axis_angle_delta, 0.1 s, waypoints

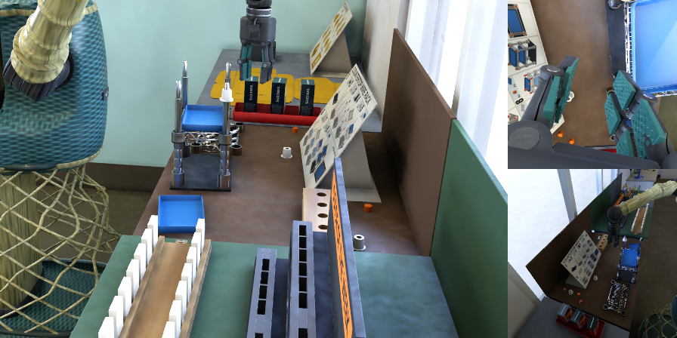R 658 -213 289, 0 -1 -100, -93 36 0, 45. Base. Camera 747 -2013 753, -4 93 -38, 100 6 5

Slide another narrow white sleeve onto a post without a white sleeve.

position: 1.8 2.9 -3.2; rotation: 0.04 -0.05 -1.00 9.5
base: 0.0 0.0 0.0
